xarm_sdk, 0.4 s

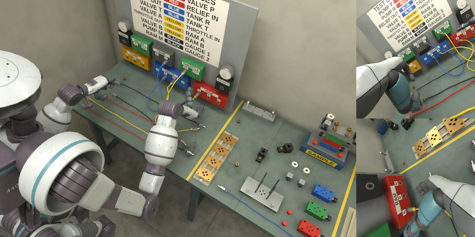R 793 -202 930, 92 32 -21, 0 -57 -82, 110, tips 21 -7 153, 34 123 155, 9 125 154. L 569 198 945, 43 0 -90, -90 0 -43, 18, tips 24 -31 134, 25 -85 135, 9 -54 93. Base. Camera -68 -651 2067, 50 32 -80, 56 -83 2
right.set_servo_cartesian([792.8, -202.4, 930.0, -104.6, -31.8, -63.3])
right.set_gripper_position(788)
right.move_thumb(21.3, -6.8, 153.1)
right.move_index(33.6, 123.2, 154.7)
right.move_middle(8.9, 124.7, 154.5)
left.set_servo_cartesian([568.8, 197.6, 945.3, -154.6, 0.0, -90.0])
left.set_gripper_position(129)
left.move_thumb(24.3, -31.1, 133.8)
left.move_index(25.4, -85.1, 134.8)
left.move_middle(8.9, -53.9, 92.6)
base.move(0.0, 0.0, 0.0)

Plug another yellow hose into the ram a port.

right.set_servo_cartesian([795.6, -199.2, 923.4, -104.6, -31.8, -63.3])
right.set_gripper_position(555)
right.move_thumb(21.6, 11.0, 153.4)
right.move_index(33.6, 106.7, 154.9)
right.move_middle(8.9, 106.3, 154.3)
left.set_servo_cartesian([568.7, 197.7, 945.2, -154.6, 0.0, -90.0])
left.set_gripper_position(132)
left.move_thumb(24.4, -31.2, 133.8)
left.move_index(25.5, -84.4, 134.7)
left.move_middle(8.9, -54.1, 92.2)
